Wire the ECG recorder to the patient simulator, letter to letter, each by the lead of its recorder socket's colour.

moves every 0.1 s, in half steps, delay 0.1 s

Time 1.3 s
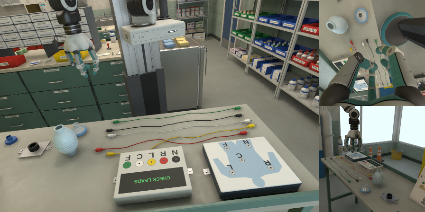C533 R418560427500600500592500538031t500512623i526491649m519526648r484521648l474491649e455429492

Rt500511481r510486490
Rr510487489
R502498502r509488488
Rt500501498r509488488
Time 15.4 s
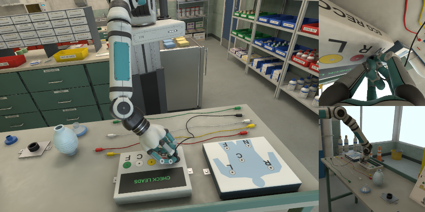C533 R500623360561577483574436478018t500530593i511505640m498492627r507489609l489506640e467498437

R501510504m492493487
R504500503
R506492501
R506492501
hold
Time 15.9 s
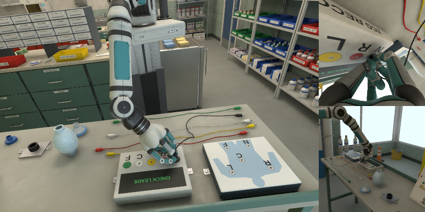C533 R501621360561577483574437478019t500530593i511501642m498492627r507489609l489501642e467496437

hold
R499500504
Ri501498498l499498498
Ri508497500l492497500
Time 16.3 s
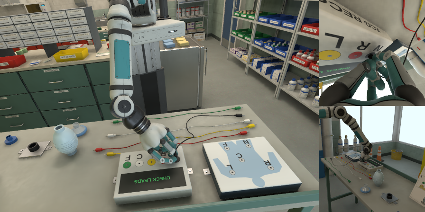C533 R501621360561577483574437478019t500530592i512500642m498492627r507489609l488500642e467496437

Ri508496500l492496500
Ri508496499l492496499
Ri507496502l493496502
Ri503498504l498497504
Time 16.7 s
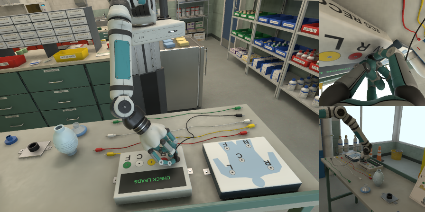C533 R501621360561577483574437478019t500531593i520496641m498492627r507489609l479496641e467496437

Ri498499503l503499503
Ri496500502l504499502
Ri498499502l505499502
Rl501499503
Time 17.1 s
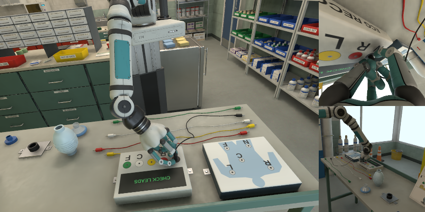C533 R501621360561577483574437478019t500530593i519494645m498492627r507489609l481495645e467496437

Rl500498503
Ri501499502l497497503
Rl495495502
R502498502502500502500l493494501
R495486503504498511500i501498501l493494500
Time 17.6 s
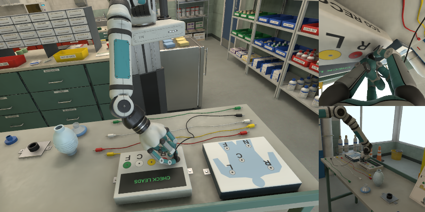C533 R501621360561577483574437478019t500531593i519494647m498492627r507489609l483495647e467496438

R487470506507496519500i502498500l493494499
R476456510508492528500i500500499l497499499
R467452515507492532500l502503499
R474468512504494523500r505495485l504504500
